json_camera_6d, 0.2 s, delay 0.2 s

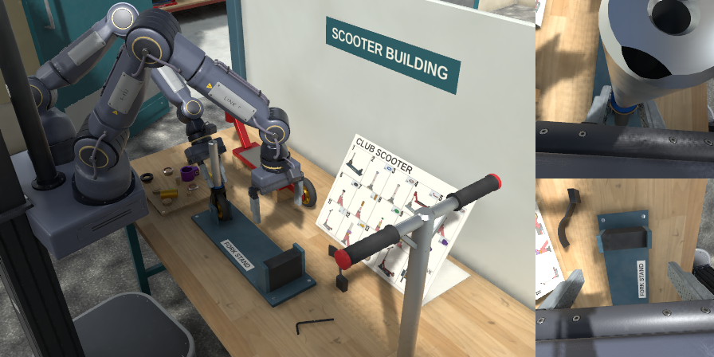R 24 73 1289, 5 84 54, -84 33 -44, 110. L -150 9 1572, 36 93 1, -84 33 -44, 35. Base. Camera 1723, -5 -84 -54
{"right": {"position": [0.024, 0.073, 1.289], "rotation": [0.546, 0.429, -0.719, -0.836, 0.328, -0.439], "gripper": 0.110}, "left": {"position": [-0.150, 0.009, 1.572], "rotation": [0.414, -0.147, -0.898, -0.837, 0.326, -0.440], "gripper": 0.035}, "base": [0.000, 0.000, 0.000]}

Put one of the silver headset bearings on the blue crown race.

{"right": {"position": [0.024, 0.073, 1.289], "rotation": [0.544, 0.432, -0.719, -0.838, 0.327, -0.438], "gripper": 0.110}, "left": {"position": [-0.152, 0.006, 1.572], "rotation": [0.414, -0.147, -0.898, -0.837, 0.328, -0.439], "gripper": 0.050}, "base": [0.000, 0.000, 0.000]}
